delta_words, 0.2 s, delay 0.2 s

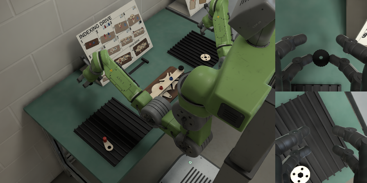R 393 989 1265, 1 90 43, 92 -17 34, 33, tips 18 -25 147, 18 24 147, -18 27 146, -18 -26 146. L -245 998 887, -39 85 34, 66 0 75, 44, tips 19 30 147, 18 -30 147, -18 -20 146, -18 20 146. Base. Camera 1114, 0 78 63, 100 0 0

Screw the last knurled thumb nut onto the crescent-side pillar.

R right 0 close 1t499500499i500500500m500500500r500499499 L right 103 down 8 away 7 cw 6 close 1i500500500m500513495r500487495 B500500500
